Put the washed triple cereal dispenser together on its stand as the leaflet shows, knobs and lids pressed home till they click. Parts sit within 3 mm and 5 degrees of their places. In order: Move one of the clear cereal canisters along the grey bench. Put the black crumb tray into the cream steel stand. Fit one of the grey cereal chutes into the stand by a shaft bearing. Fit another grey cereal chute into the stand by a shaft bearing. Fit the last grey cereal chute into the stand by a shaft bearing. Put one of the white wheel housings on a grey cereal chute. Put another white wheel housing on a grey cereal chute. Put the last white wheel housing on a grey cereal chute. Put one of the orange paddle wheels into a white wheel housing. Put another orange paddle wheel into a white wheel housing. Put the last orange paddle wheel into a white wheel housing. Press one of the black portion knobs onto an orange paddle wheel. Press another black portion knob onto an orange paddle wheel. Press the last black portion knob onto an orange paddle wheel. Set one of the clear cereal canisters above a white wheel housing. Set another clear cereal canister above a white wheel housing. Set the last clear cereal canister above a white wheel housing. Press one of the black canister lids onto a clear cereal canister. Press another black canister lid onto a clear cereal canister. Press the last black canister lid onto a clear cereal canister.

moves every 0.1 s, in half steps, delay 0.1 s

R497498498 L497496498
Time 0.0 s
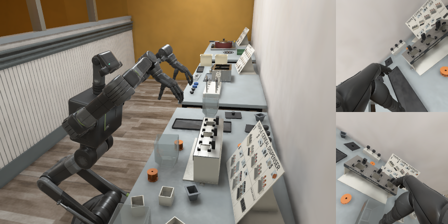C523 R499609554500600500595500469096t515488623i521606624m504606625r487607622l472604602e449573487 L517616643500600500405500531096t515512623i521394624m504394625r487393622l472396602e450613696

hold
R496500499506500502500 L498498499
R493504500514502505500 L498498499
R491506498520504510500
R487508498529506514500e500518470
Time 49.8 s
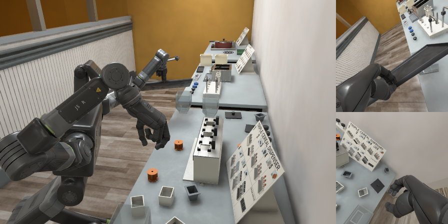C523 R488589415488599503599512490023t515528624i523566625m506566625r490540566l478539559e407578383 L483625694500600499517499401000t515456622i525445626m507445626r490457556l478458551e436622634

L498494496503500500500 B500501570
Lt507462476i493528484m497529478 B500501565
B500501557
B501501546
B501501535
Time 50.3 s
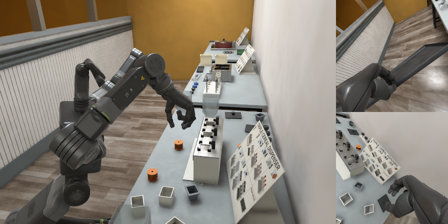C523 R507589443488599500598512514023t515528624i523566625m506566625r490540566l478539559e437578393 L434625712501600500540500408000t515456622i523445626m506446626r490457556l478458551e401622643

B500501523
B500500511
hold
hold
hold
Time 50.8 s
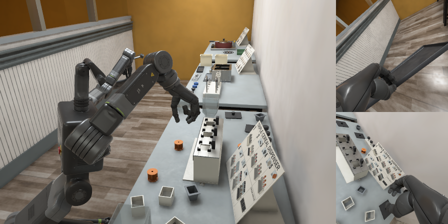C523 R511589450488599499597512520023t515528624i523566625m506566625r490540566l478539559e446578397 L422625714501600500545500411000t515456622i523445626m506446626r490457556l478458551e391622644

L498496499
hold
hold
hold
L503498490503504500500
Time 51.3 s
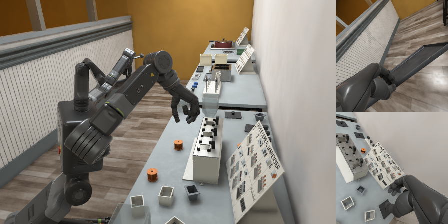C523 R511589450488599499597512520023t515528624i523566625m506566625r490540566l478539559e445578397 L423625715501600500545500411000t515456622i523445626m506446626r490457556l478458551e391622644

L508500479503508500500t506463477m497528478
L515506459504516498500
L523510442504524498500e456534505
L531518424505530496500e432530505
L535522412505536496500e433526503
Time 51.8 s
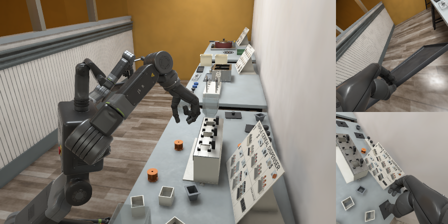C523 R511589450488599499597512520023t515528624i523566625m506566625r490540566l478539559e445578397 L427628706502600503533502406000t515456622i523445626m507446626r490457556l478458551e386628644

L538526404505538496500e441528499
L538524404505540496500
L540524405506540495500e455514497
L540524405506540495500e452504497
L540524405506540495500m497529477e462502497
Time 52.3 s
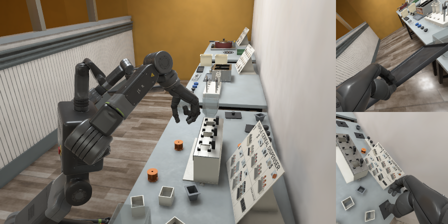C523 R511589450488599499597512520023t515528624i523566625m506566625r490540566l478539559e445578397 L438636681507599507497508400000t515457622i523445626m507446626r490457556l478458551e369634644

L540524405504540495500e475508497
L542524406504540495500e482510497
L542524406506540495500
L540524408506538495500
L540526408506538495500
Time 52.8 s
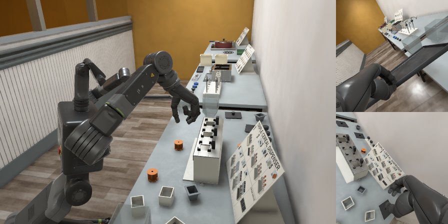C523 R511589450488599499597512520023t515528624i523566625m506566625r490540566l478539559e445578397 L449643657514599509464513408000t515457622i523445626m506446626r490457556l478458551e365637643

L539526410506538495500
L540526408506540495500
L540524408506540495500
L540524408506540495500
L540524408506540495500
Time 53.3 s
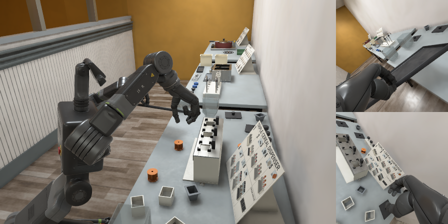C523 R511589450488599499597512520023t515528624i523566625m506566625r490540566l478539559e445578397 L459650636519598508438519424000t515457622i523445626m506446626r490457556l478458551e368642643

L539526410505538494500t505463478m497529476
L540526408505540494500
L539526410506540495500
L539524410506538495500
L538524411508538493500
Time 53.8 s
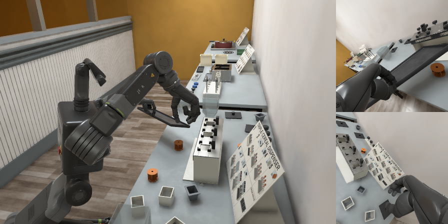C523 R511589450488599499597512520023t515528624i523566625m506566625r490540566l478539559e445578397 L471658611526597505415525453000t515457623i523445626m506446625r490457556l478458551e380652640

L538524411506538492500
L539526410505540494500
L539526410506540495500
L541526411506538495500
L539524410505538494500
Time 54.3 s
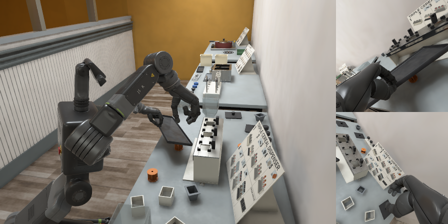C523 R511589450488599499597512520023t515528624i523566625m506566625r490540566l478539559e445578397 L481665590530595501406529483000t515457623i523445626m506446625r490457556l478458551e390660635

L537524413505538494500
L531520424505534494500
L527518436505528494500
L520510455502520494500
L510506473501512496500
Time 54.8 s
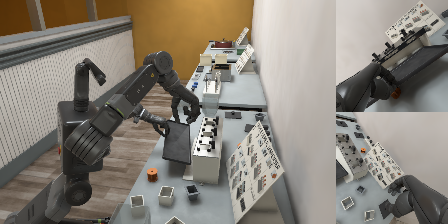C523 R511589450488599499597512520023t515528624i523566625m506566625r490540566l478539559e445578397 L490671569533594496407533513000t515457623i523445626m506446625r490457556l478458551e402667627

L503500490500506497500
L500498497
hold
hold
hold
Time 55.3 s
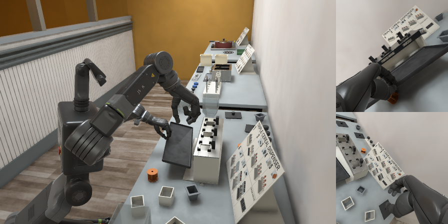C523 R511589450488599499597512520023t515528624i523566625m506566625r490540566l478539559e445578397 L491672567533594495407533516000t515457623i523445626m506446625r490457556l478458551e403667627

L497496500500500497500
hold
L498494503498502499500
L499490504497504498500
L501488506497504498500
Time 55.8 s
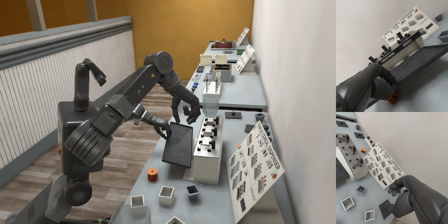C523 R511589450488599499597512520023t515528624i523566625m506566625r490540566l478539559e445578397 L491672568533594494407534516000t515457623i523445626m506446625r490457556l478458551e403667627

L502486504497506498500
L502488504497506498500
L500490503497504498500
hold
L499494502
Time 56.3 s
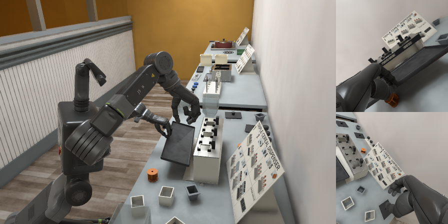C523 R511589450488599499597512520023t515528624i523566625m506566625r490540566l478539559e445578397 L492670568533594491408535519000t515457623i523445626m506446625r490457556l478458551e402666628

hold
hold
hold
hold
hold
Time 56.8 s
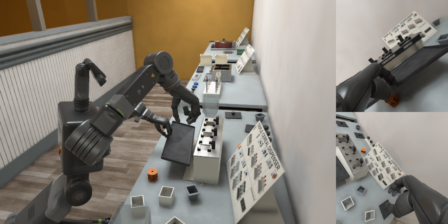C523 R511589450488599499597512520023t515528624i523566625m506566625r490540566l478539559e445578397 L492670568533594490408535519000t515457623i523445626m506446625r490457556l478458551e402666628

L496498502t505463478i494528484m497529475
hold
L496496502
hold
hold
hold
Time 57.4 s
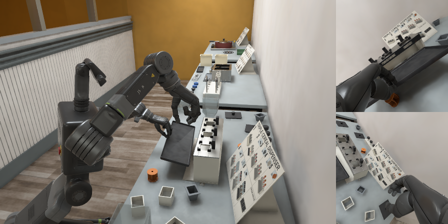C523 R511589450488599499597512520023t515528624i523566625m506566625r490540566l478539559e445578397 L492670568533594490408535519000t515457623i524445626m506446625r490457556l478458551e402666628

L504500501498500499500
L511504498497500500500
L521510495
L529510491
L527510490
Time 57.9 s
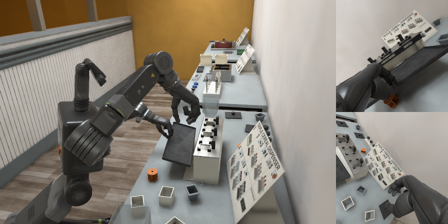C523 R511589450488599499597512520023t515528624i523566625m506566625r490540566l478539559e445578397 L494671568532594489408534519000t515457623i524445626m506446625r490457556l478458551e404666627

L522508487
L518506486
L515504486
L518506489
L523508492
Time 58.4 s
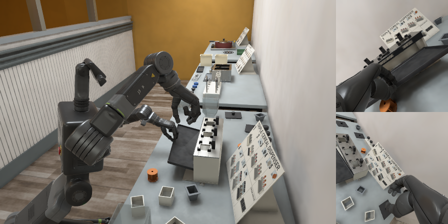C523 R511589450488599499597512520023t515528624i523566625m506566625r490540566l478539559e445578397 L501674564532594489408534519000t515457623i524445626m506446625r490457556l478458551e409668623

L527508497498502499500
L530508500498504499500
L534510505500508497500e516490499
L538512506500510497500
L542516506500508497500
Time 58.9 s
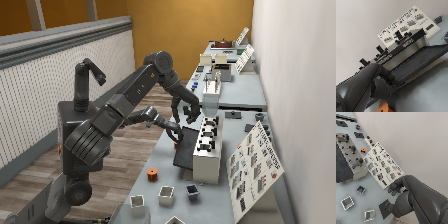C523 R511590450488599499597512520023t515528624i523566625m506566625r490540566l478539559e445578397 L509678563532594488408534521000t515457623i524445626m506446625r490457556l478458551e413668621

L544516500500506497500
L542518496
L540516492
L533518492
L525518493
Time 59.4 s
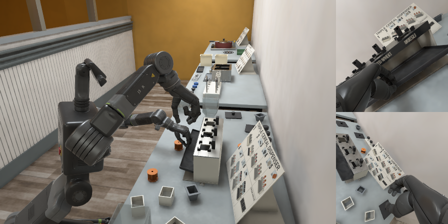C523 R511589450488599499597512520023t515528624i523566625m506566625r490540566l478539559e445578397 L520683563531594487410534526000t515457623i524445626m506446625r490457556l478458551e419667617

L515522496
L511524498
L507526498
L504526498
L503524500
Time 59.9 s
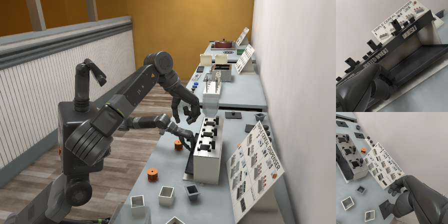C523 R511589450488599499597512520023t515528624i523566625m506566625r490540566l478539559e445578397 L525690562532594487410534526000t515458623i524446625m506447625r490457556l478458551e421670613

L506520499
L506516499
L503510500
L500502500t505461476
hold
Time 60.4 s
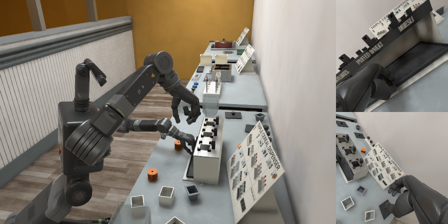C523 R511589450488599499597512520023t515528624i523566625m506566625r490540566l478539559e445578397 L527695562532594487410534526000t515459623i523447625m506448624r490457556l478458551e421672611

L497498500500500500500
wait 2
L500498500
L502498501
L503496500
L503496500
hold
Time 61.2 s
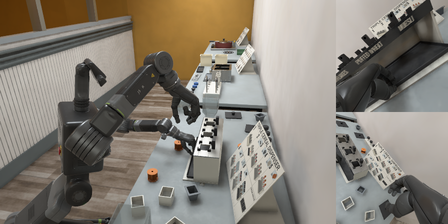C523 R511589450488599499597512520023t515528624i523566625m506566625r490540566l478539559e445578397 L527696561532594487410534526000t515459623i523447625m506448624r490457556l478458551e422671611

hold
L499498502
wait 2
L499498502500500500500t502478491i497514494m499516490
Lt500501500i500501500m500501500
Li500499500m500499500
Lt500501500i499499500m501499500
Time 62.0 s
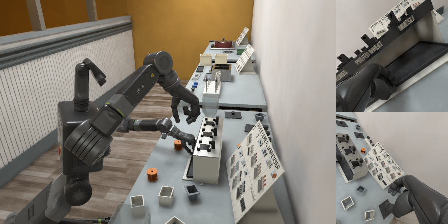C523 R511589450488599499597512520023t515528624i523566625m506566625r490540566l478539559e445578397 L528695561531594487410534526000t515460624i524446626m506447625r490457556l478458551e422671611

Lt500501499i499498499m500498499
Lt500502499i500498499m500498499
Lt500509500i500491500m500491500r500501504l500500502
Lt500512501i500490501m500490501l500501503
Lr500502507l501503504
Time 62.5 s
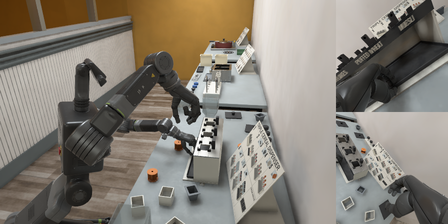C523 R511589450488599499597512520023t515528624i523566625m506566625r490540566l478539559e445578397 L528696561532594487410534526010t515465623i524439625m506440624r490458558l478459552e422671611

Lt500509501i500497500l501502505
Lt500508501r499499503l500500503
Lr500500502l500500503
Lt500508502r500500502
Lr500501502
Ll500500501
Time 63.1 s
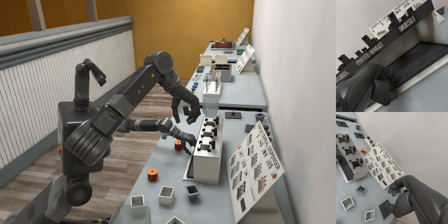C523 R511589450488599499597512520023t515528624i523566625m506566625r490540566l478539559e445578397 L528695561532594487410534526022t515471624i523434625m506435625r490459565l479461558e422671611

Lt499507502
hold
L494502501
L490490503
L485472507t499507501
L474442515t500501500
L458422526t501496499
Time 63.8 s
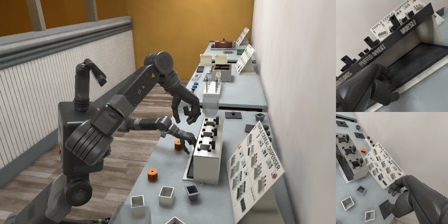C523 R511590450488599499597512520023t515528624i523566625m506566625r490540566l478539559e445578397 L526691562532594487410534526028t514478626i523434625m506435625r490459566l478461559e422671612

L441426546t501495499
L431440563e444468563
L424454573e429466567
L421456576t500499500e423466565
L420458578
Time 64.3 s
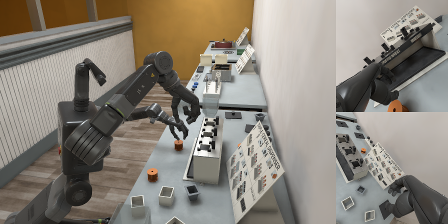C523 R511589450488599499597512520023t515528624i523566625m506566625r490540566l478539559e445578397 L508675578532594487410534526023t515473625i523434625m506434625r490459566l478461559e407662628

L420458578
L423456575
L423458575
L423458577
L422458579
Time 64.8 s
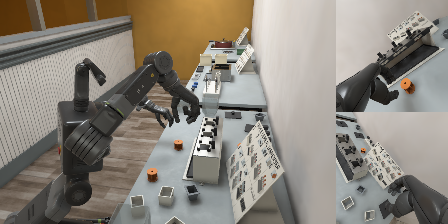C523 R511589450488599499597512520023t515528624i523566625m506566625r490540566l478539559e445578397 L491665595532594487410534526023t515473625i523434625m506434625r490459566l478461559e388654638

L423458577
L421458576
L423458575
L424458576
L425458574
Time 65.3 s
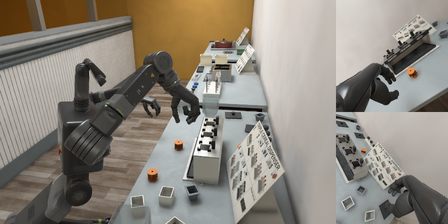C523 R511589450488599499597512520023t515528624i523566625m506566625r490540566l478539559e445578397 L471655614532594487410534526023t515473625i523434625m506434625r490459566l478461559e362639642

L424458576
L424458576
L425458574
L425460571e439428465
L430462568
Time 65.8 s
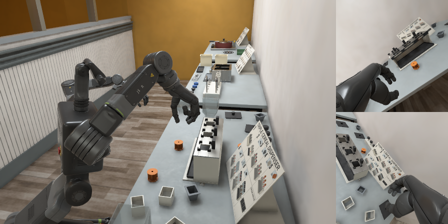C523 R510589450488599499597512520023t515528624i523566625m506566625r490540566l478539559e445578397 L449644635532594487410534526023t515473625i523434625m506434625r490459566l478461559e338613635

L446470552
L465480534
L483490517
hold
hold
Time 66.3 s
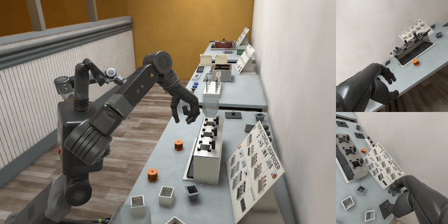C523 R510589450488599499597512520023t515528624i523566625m506566625r490540566l478539559e445578397 L441639643532594487410534526023t515473625i523434625m506434625r490459566l478461559e333609632

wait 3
L504500498
hold
L504500498
hold
hold
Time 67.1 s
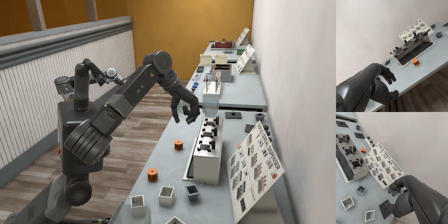C523 R510589450488599499597512520023t515528624i523566625m506566625r490540566l478539559e445578397 L441639643532594487410534526023t515473625i523434625m506434625r490459566l478461559e333609632

hold
B504497500
B513490500
B524482500
B528478499
B523482499
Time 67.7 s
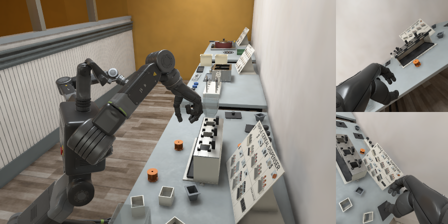C523 R515588449489599499597511520023t515528624i523566625m506566625r490540566l478539559e452578396 L446639642532594487410535526023t515473625i523434625m506434625r490459566l478461559e340610631

B512491500
hold
hold
hold
hold
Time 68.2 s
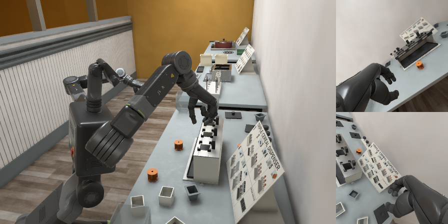C523 R523588447489599499597511520023t515528624i523566625m506566625r490540566l478539559e459578394 L454639640532594487410534526023t515473625i523434625m506434625r490459566l478461559e347609629

hold
hold
hold
hold
R510508493500498500500t500497500i500503500m500504500
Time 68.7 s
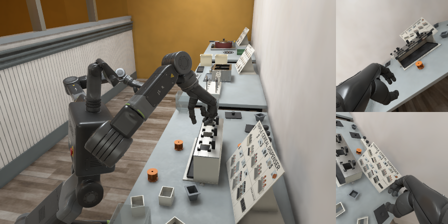C523 R525589447488599499597512520023t515528624i523566625m506566625r490540566l478539559e459578394 L456639640532594487410534526023t515473625i523434625m506434625r490459566l478461559e348610629

R526520485500496500500t500491500i500509500m500509500
R551540471501494498500t500486500i500514500m500514500
R568554461501492498500t500483500i500516500m500516500
R579562454500492497500t500482500i500517500m500517500
R583564452501490496500t500484500i500515500m500515500
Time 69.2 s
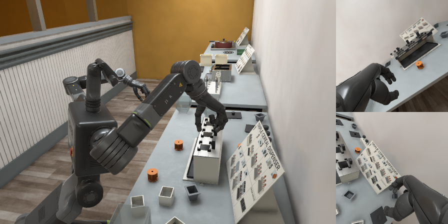C523 R533596442489599499596511524051t515514624i523580626m506580626r490540566l478539559e464584392 L455639640532594487410534526023t515473625i523434625m506434625r490459566l478461559e347610629

R582564453501490496500t500490500
R582564453501490496500
R583566452501490496500
R582566453501490496500
R577568453501488496500
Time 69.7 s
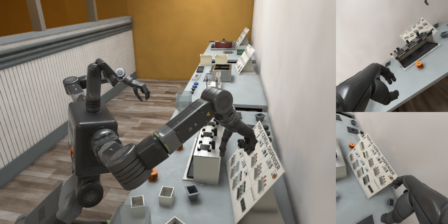C523 R554613430491600499594508532081t515499624i523595626m506595626r490540566l478539559e473595391 L456639640532594487410534526023t515473625i523434625m506434625r490459566l478461559e347609629

R574572453501488496500
R567576453501488496500
R561582451500488493500
R554586450500486493500
R546592452502484494500
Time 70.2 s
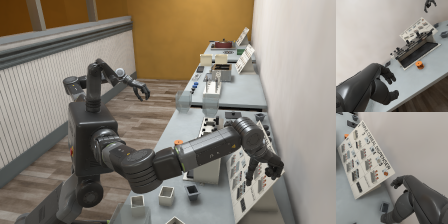C523 R574635417495600499590505543081t515499624i523595626m506595626r490540566l478539559e482602393 L456639640532594487410534526023t515473625i523434625m506434625r490459566l478461559e347609629

R534594453502484494500
R526598455502484494500
R522600454502484494500
R520602455502486494500
R517602463501488496500
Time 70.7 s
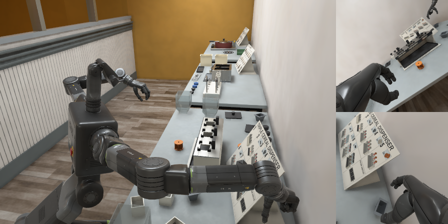C523 R582660405499600501583501556081t515499624i523595626m506595626r490540566l478539559e489609397 L456639640532594487410534526023t515473625i523434625m506434625r490459566l478461559e347609629

R513596472501490496500
R507576483
R500550493500498497500
R498524499
R497506500
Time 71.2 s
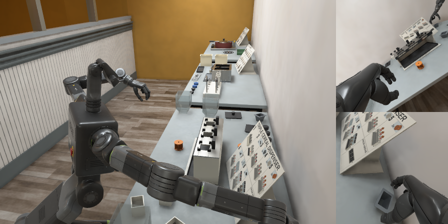C523 R585680399501600501580498561081t515499624i523595626m506595626r490540566l478539559e494616400 L456639640532594487410534526023t515473625i523434625m506434625r490459566l478461559e347609629

hold
hold
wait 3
R499496502
R498496503
hold
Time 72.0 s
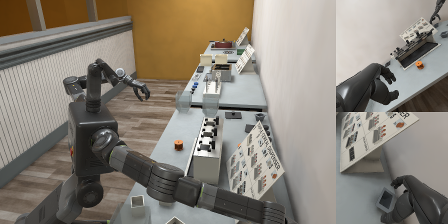C523 R585680400502600501580498561081t515499624i523595626m506595626r490540566l478539559e494615400 L456639640532594487410534526023t515473625i523434625m506434625r490459566l478461559e347610629

hold
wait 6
R507504498
R512512497499502502500
R513526499
R507536500
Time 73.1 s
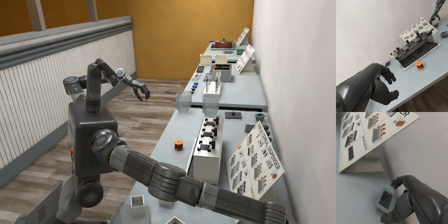C523 R586681399501600501580498560081t515499624i523595626m506595626r490540566l478539559e496616402 L456639640532594487410534526023t515473625i523434625m506434625r490459566l478461559e347610629

R503536500
R500526500
R500512500
hold
R497498500
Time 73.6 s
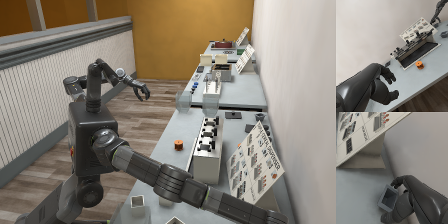C523 R587689399501600501580499560081t515499624i523595626m506595626r490540566l478539559e499620405 L456639640532594487410534526023t515473625i523434625m506434625r490459566l478461559e347610629

hold
hold
hold
Rt500506500i500496500m500495500
hold
Rt500506500i500496500m500495500
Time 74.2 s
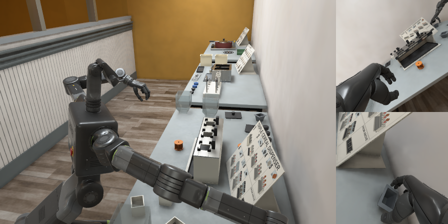C523 R587689399501600501580499560076t515501624i523593626m506592626r490540566l478539559e499620405 L456639640532594487410534526023t515473625i523434625m506434625r490459566l478461559e347609629

Rt500505500i500496500m500495500
Rt500505500i500496500m500495500
Rt500505500i500496500m500495500
Rt500500501i500496500m500500499
Rt500501500i500501500
Rt500506500i500499500m500498500r500500499
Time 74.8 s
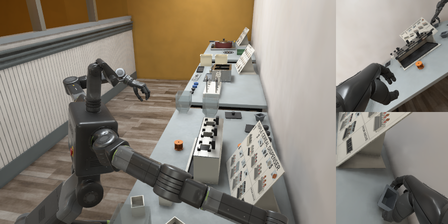C523 R587689399501600501580499560066t515506624i523587625m506587625r490540566l478539559e499620405 L456639640532594487410534526023t515473625i523434625m506434625r490459566l478461559e347610629

Rt501510500i500498500m500496500r500500497l501500497
Rm500495500
Rt500507500i500496500r500500497
Rr500500497l500500498
Rl500500498
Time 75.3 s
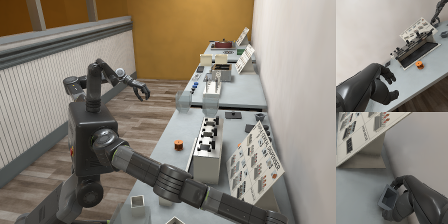C523 R587689399501600501580499560064t515508625i524587625m506587625r490540563l479540556e499620405 L456639640532594487410534526023t515473625i523434625m506434625r490459566l478461559e347610629

Ri500497500r500500497l500501498
R500494500
R500482500r500501498l500501498
R499462502
R494430508
